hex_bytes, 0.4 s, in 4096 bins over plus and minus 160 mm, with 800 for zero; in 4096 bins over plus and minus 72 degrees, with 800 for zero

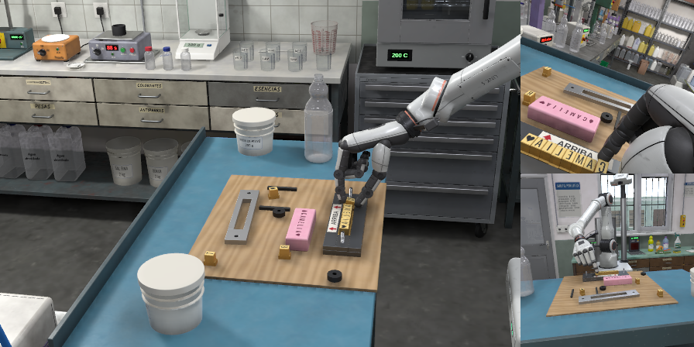R 177 738 1430, -28 92 -28, -95 -22 21, 5, tips 22 47 177, 23 83 178, 10 64 89, -15 61 79, -31 59 72. Base. Camera 795, -2 43 90, 100 4 0

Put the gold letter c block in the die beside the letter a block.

7F07F58368837F0832FFF800800800800800800800800800800800800800800800800800800
